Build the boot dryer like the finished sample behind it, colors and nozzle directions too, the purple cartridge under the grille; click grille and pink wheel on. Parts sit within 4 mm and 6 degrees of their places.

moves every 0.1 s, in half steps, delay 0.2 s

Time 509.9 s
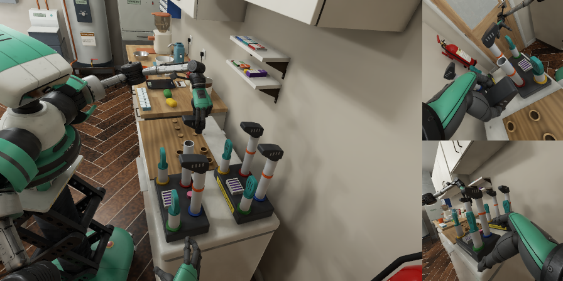C537 R490670334467545583573456553096t515488623i521606624m504606625r487607622l472604602e412658305 L500636462500600501467499594037t515480624i524429626m507429625r490457556l478458551e422612517

L467444382e526468458
L472474405e518480469
L481500436t501482496i499509498m500509497
L492514471
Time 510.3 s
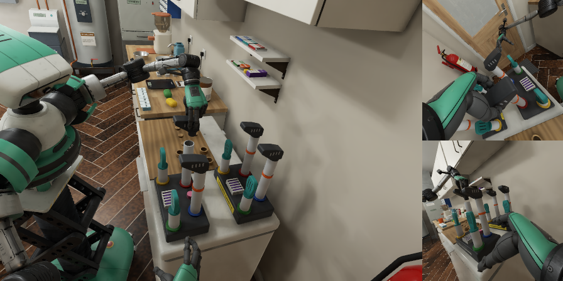C537 R490670334467545583573456553096t515488623i521606624m504606625r487607622l472604602e412658305 L493621434500600501467499594037t515480624i524429626m507429625r490457556l478458551e428605509

L497512490
L500508502
hold
Lt501481496m499509497
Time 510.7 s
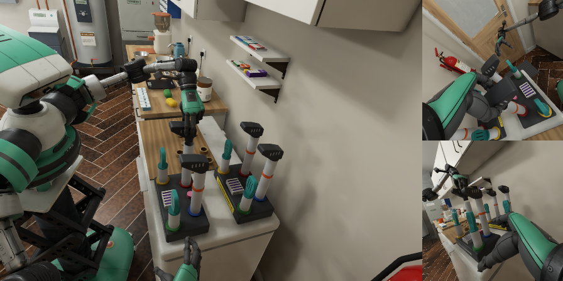C537 R490670334467545583573456553096t515488623i521606624m504606625r487607622l472604602e412658305 L491623428500600501467499594037t515480624i524429626m507429625r490457556l478458551e430604506

L500500500
L500502500
hold
hold
hold
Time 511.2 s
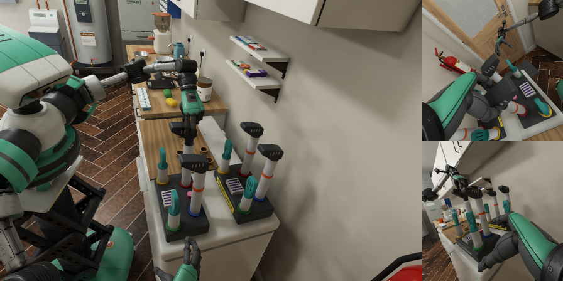C537 R490670334467545583573456553096t515488623i521606624m504606625r487607622l472604602e412658305 L491623429500600500467499594037t515480624i524429626m506429625r490457556l478458551e430604506

L500500500498500500500
L502504500
L502508500498500502500
L500510500
L500510500
L500510500
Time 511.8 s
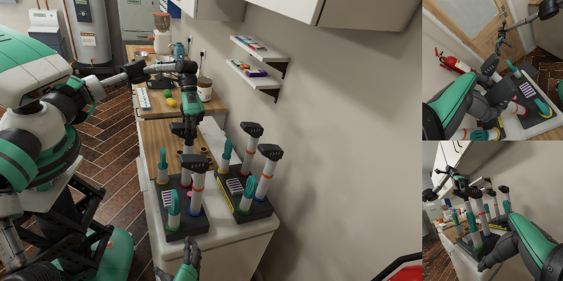C537 R490670334467545583573456553096t515488623i521606624m504606625r487607622l472604602e412658305 L491624429499600500467500594037t515480624i524429626m506429625r490457556l478458551e430605507

L498512500
L498512500
L500512500
L502510500
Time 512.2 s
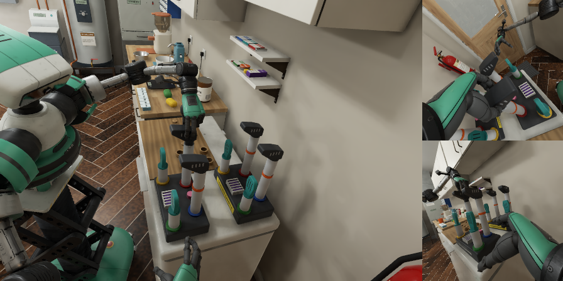C537 R490670334467545583573456553096t515488623i521606624m504606625r487607622l472604602e412658305 L491627428499600499467500594037t515480624i524429626m506429625r490457556l478458551e430606507

L502510500
L500510500
L500512500
L498512502
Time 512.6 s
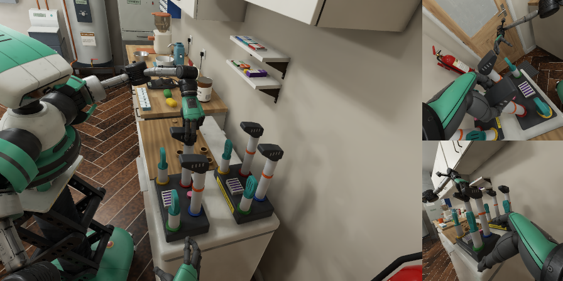C537 R490670334467545583573456553096t515488623i521606624m504606625r487607622l472604602e412658305 L491629428499600499467500594037t515480624i524429626m506429625r490457556l478458551e430607507

L498508502
hold
L500504500
L502504500500500500500t501480495
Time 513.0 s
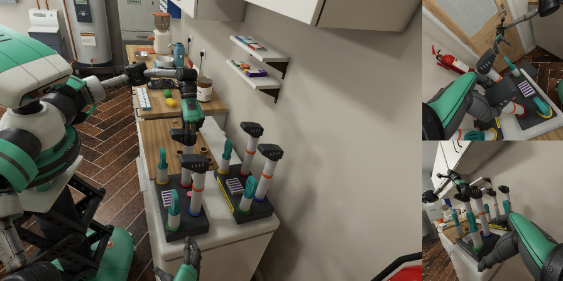C537 R490670334467545583573456553096t515488623i521606624m504606625r487607622l472604602e412658305 L491631429499600499467500594037t515480624i524429626m506429625r490457556l478458551e429608508

hold
Lt501490498i499505499m500505499
L500502500t500501500i500501500m500501500
L500500500i500499500m500499500
L500498500t500501500i500498500m500498500
L498492500t500501500i500497500m500497500
L498482500t500502500i500497500m500497500
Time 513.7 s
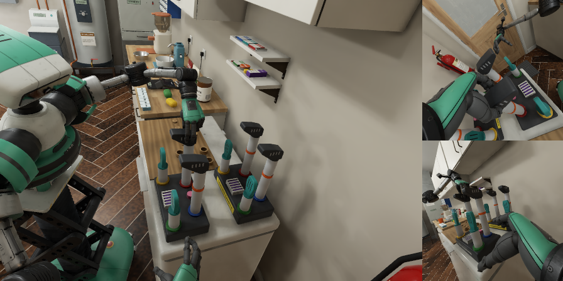C537 R490670334467545583573456553096t515488623i521606624m504606625r487607622l472604602e412658305 L492631428499600499467500594040t515483624i524427626m507427626r490457556l478458551e430608508

L498470500t500507500i500492500m500492500r500502503l500501503
L500460500t500508500i500491500m500491500r501503504
L495440507t500506500r500502506l501502506e497470492
L488416516
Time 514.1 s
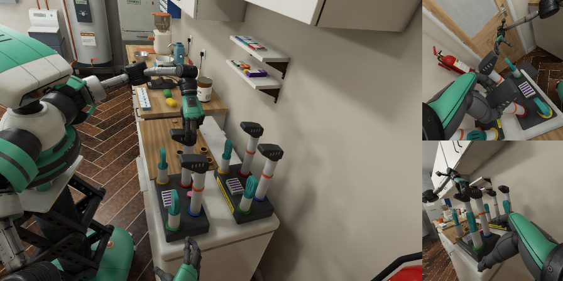C537 R490670334467545583573456553096t515488623i521606624m504606625r487607622l472604602e412658305 L491628429499600499467500594047t515485624i524423626m507423626r490458557l478459552e430607507

L469412541l500500503
L448436572r500500502l500500502
L431476597r500500502
L425516608e423530584
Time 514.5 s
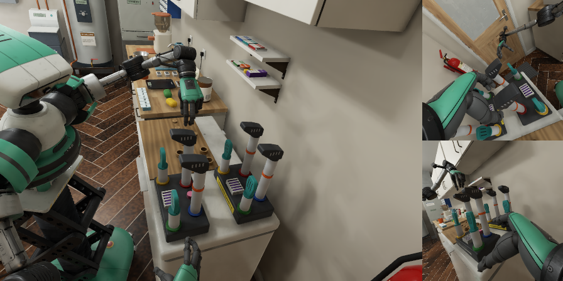C537 R490670333467545583573456553096t515488623i521606624m504606625r487607622l472604602e412658305 L487611434499600499467501594060t515491624i524416626m507416626r490460563l478460557e428601507

L435544594r500500502l501500501e420534576
L455554565
L476544532
L491524509
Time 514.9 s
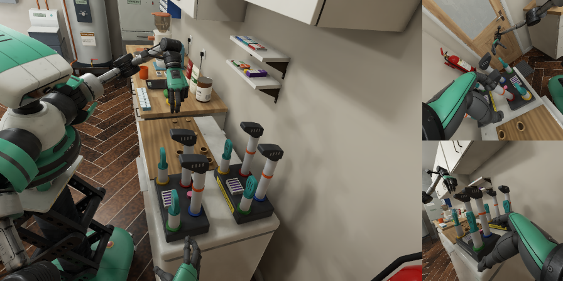C537 R490670334467545583573456553096t515488623i521606624m504606625r487607622l472604602e412659305 L474615454500600499467501594060t515491624i524416626m507416626r490460565l479461559e414606522

L498508500
hold
hold
hold
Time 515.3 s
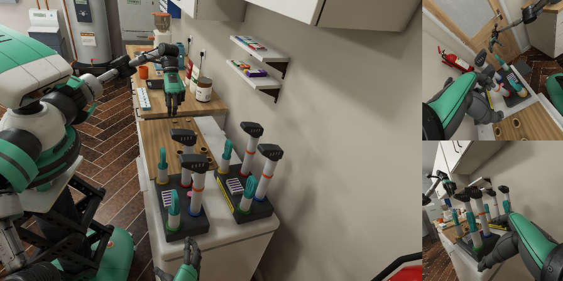C537 R490670334467545583573456553096t515488623i521606624m504606625r487607622l472604602e412659305 L472620456499600499467501594060t515491624i524416626m507416626r490460566l479461559e409609526

hold
hold
hold
hold
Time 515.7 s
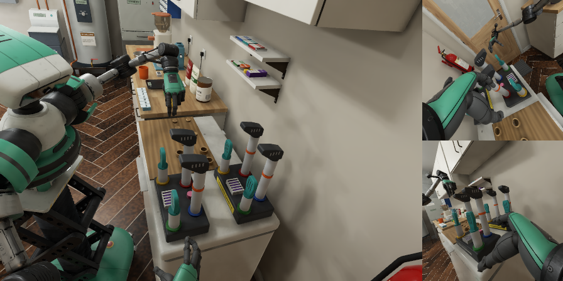C537 R490670334467545583573456553096t515488623i521606624m504606625r487607622l472604602e412659305 L471620456499600499467500594060t515491624i524416626m507416626r490460566l479461559e409609526

hold
hold
hold
hold
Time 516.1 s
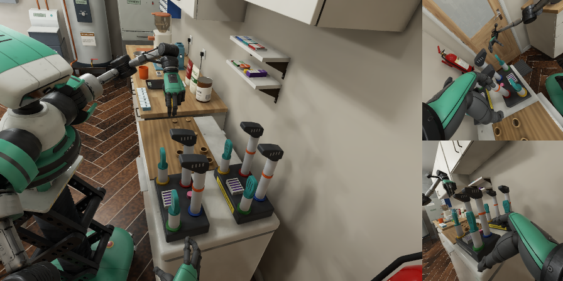C537 R490670334467545583573456553096t515488623i521606624m504606625r487607622l472604602e412659305 L472620456499600499467500594060t515491624i524416626m507416626r490460566l479461559e409609526

hold
hold
hold
hold
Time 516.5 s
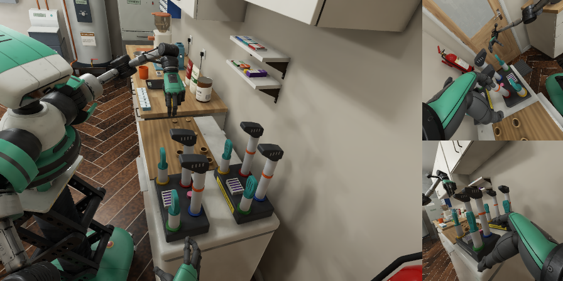C537 R490670334467545583573456553096t515488623i521606624m504606625r487607622l472604602e412659305 L472620456499600499467500594060t515491624i524416626m507416626r490460566l479461559e409609526

done
